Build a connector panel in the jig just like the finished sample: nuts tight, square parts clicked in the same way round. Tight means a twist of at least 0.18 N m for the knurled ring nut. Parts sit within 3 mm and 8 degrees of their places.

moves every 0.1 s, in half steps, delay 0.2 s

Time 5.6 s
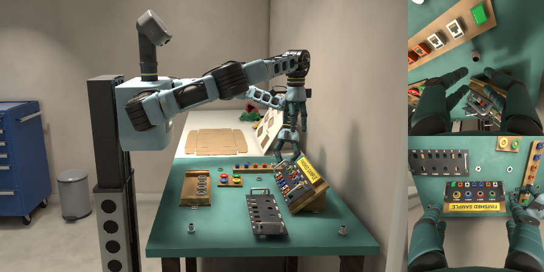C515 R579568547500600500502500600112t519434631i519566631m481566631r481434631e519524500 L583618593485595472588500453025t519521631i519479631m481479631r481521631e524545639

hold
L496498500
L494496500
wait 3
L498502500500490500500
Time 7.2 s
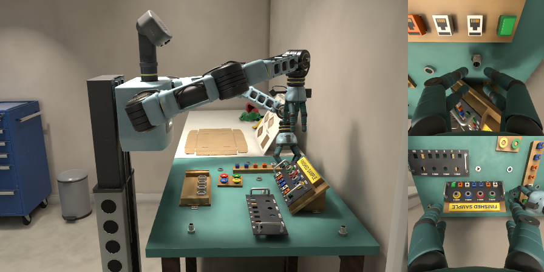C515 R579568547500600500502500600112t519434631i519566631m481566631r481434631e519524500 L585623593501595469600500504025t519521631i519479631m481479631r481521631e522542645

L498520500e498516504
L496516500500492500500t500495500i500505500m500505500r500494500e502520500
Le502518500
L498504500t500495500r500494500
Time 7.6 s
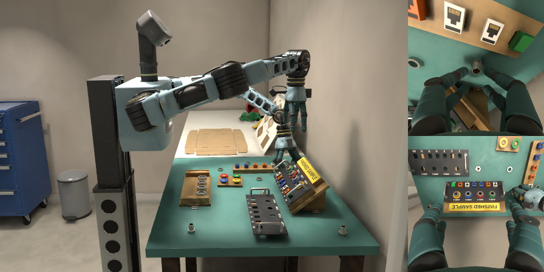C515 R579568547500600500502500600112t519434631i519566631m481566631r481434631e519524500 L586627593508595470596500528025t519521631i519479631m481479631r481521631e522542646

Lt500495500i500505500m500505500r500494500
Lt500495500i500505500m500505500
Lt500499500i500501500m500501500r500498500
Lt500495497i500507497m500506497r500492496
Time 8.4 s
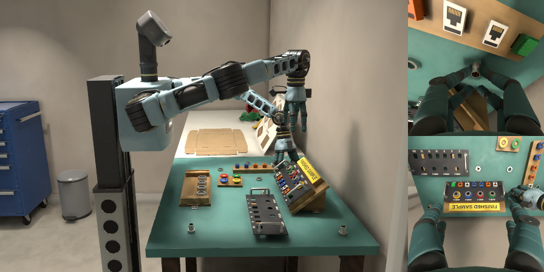C515 R579568547500600500502500600112t519434631i519566631m481566631r481434631e519524501 L586629594509595470596500529011t519513630i519486631m481490629r481507629e522544646

L474468497500522500500
L456456494500538500500
L432448493500560500500
L410448490500580500500
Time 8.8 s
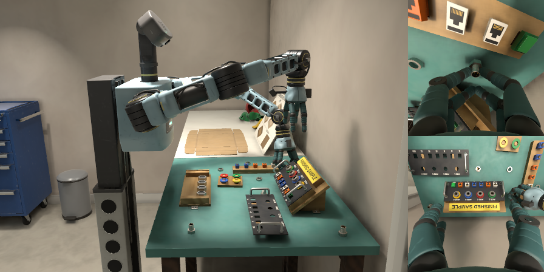C515 R579568547500600500502500600112t519434631i519566631m481566631r481434631e519524500 L585627593508595470597500525010t519512630i519487630m481493628r481505627e521542648

L394458490500594500500
L386470489500604502500
L382484491500608502500
L382492493500608502500
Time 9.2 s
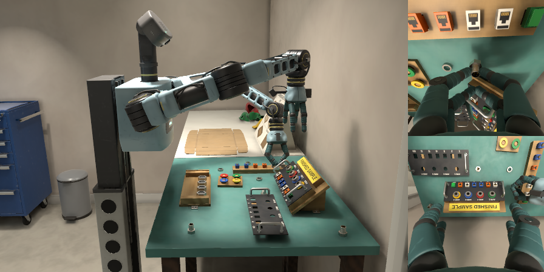C515 R579568547500600500502500600112t519434631i519566631m481566631r481434631e519524501 L572619592497595469599499487010t519512630i519486630m481493628r481505627e518538654

L382496495500608502500e498496504
L384498495502610502500
L386498497502610502500
L386498497502610502500
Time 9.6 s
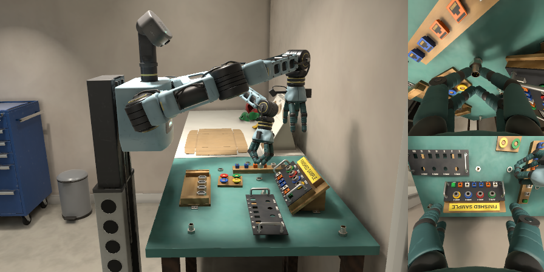C515 R579568547500600500502500600112t519434631i519566631m481566631r481434631e519524501 L553617591480595477575499433010t519512630i519486630m481493628r481505627e516537657

L388498499500608502500
L390500499500608502500
L394500500500608502500e509490478
L396500498500610502500e511484470
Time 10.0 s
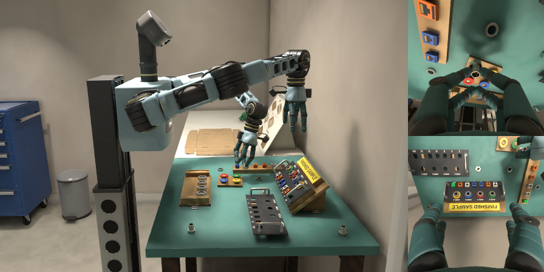C515 R579568547500600500502500600112t519434631i519566631m481566631r481434631e519524501 L535617590471595493523500403010t519512630i519486630m481493628r481505627e517536657

L398498498502610502500e513484465
L398498498502608502500
L400498496502608500500
L402500496500606500500
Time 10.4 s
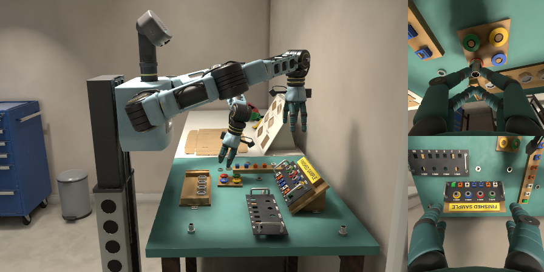C515 R579568547500600500502500600112t519434631i519566631m481566631r481434631e519524501 L518617591472595511462500407010t519512630i519486630m481493628r481505627e518534653

L412500496500598502500
L422502497500586502500
L442506496500564502500
L458510496500544502500e508498462
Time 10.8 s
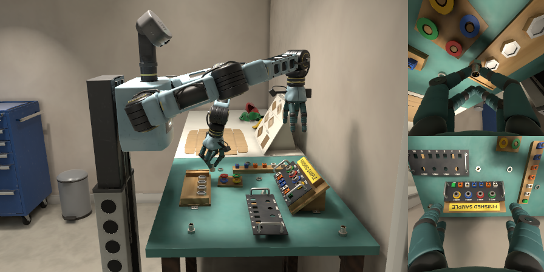C515 R579568547500600500502500600112t519434631i519566631m481566631r481434631e519524501 L503617590484595526417501445010t519512630i519487630m481493628r481505627e521532645

L476512497500526500500e505500472
L488512499500512500500
L494510500
hold
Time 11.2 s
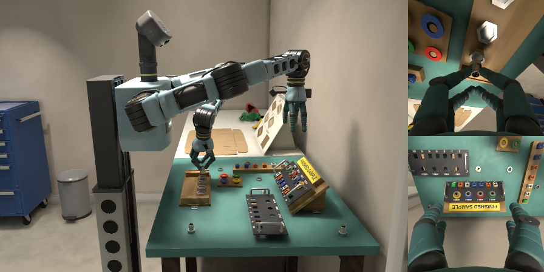C515 R579568547500600500502500600112t519434631i519566631m481566631r481434631e519524501 L495618590492595530404500473010t519512630i519487630m481493628r481505627e522532638

hold
hold
L498500500
hold
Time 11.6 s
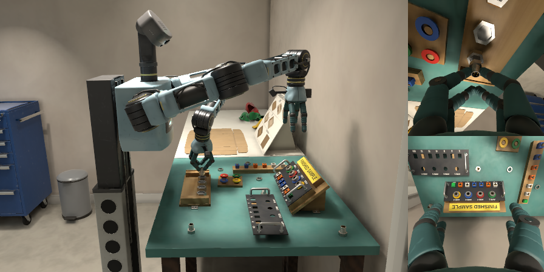C515 R579568547500600500502500600112t519434631i519566631m481566631r481434631e519524501 L495620590492595530403500474010t519512630i519487630m481493628r481505627e523533637

hold
hold
hold
L500500500
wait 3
L498502500
L498506500500498500500
L498512498500496500500
L498514498500496500500
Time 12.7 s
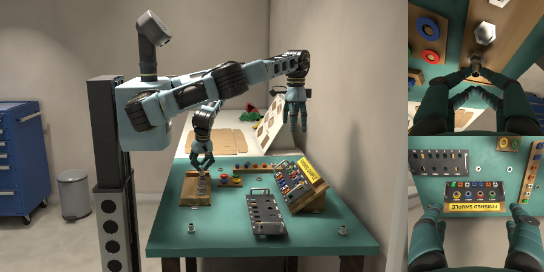C515 R579568547500600500502500600112t519434631i519566631m481566631r481434631e519524501 L495620590492595530403500474010t519512630i519487630m481493628r481505627e523533637

L498516498500496500500
L500516498
L500512498
L498508500t500492497i500514494m500508496r500492496
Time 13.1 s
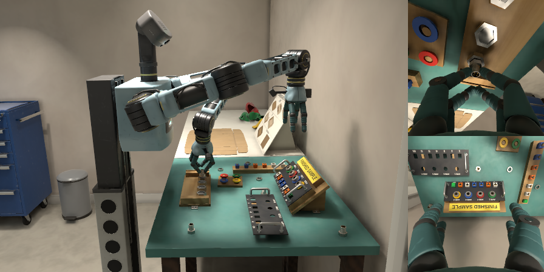C515 R579568547500600500502500600112t519434631i519566631m481566631r481434631e519524501 L495622589491595530404500472010t519512630i519487630m481493628r481505627e523534636

L498504500t500497499i500505498m500503499r500497499
Lt500501500i500499500m500499500r500501500
L498502500t500503500i500497500m500497500r500503500
Lt500505500i500495500m500495500r500505500
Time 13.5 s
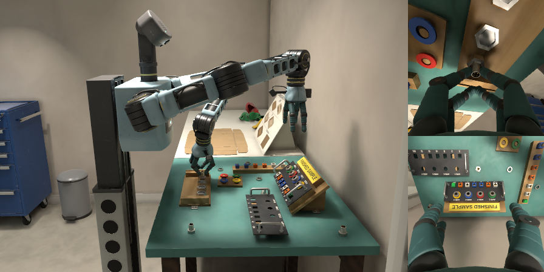C515 R579568547500600500502500600112t519434631i519566631m481566631r481434631e519524501 L495624589491595530404500472010t519513630i519486630m481493628r481505628e523535636

Lt500506500i500494500m500492501r500510501
Li500496500m500492502r500510502
Lm500493502r500509502
Lm500495502r500506502
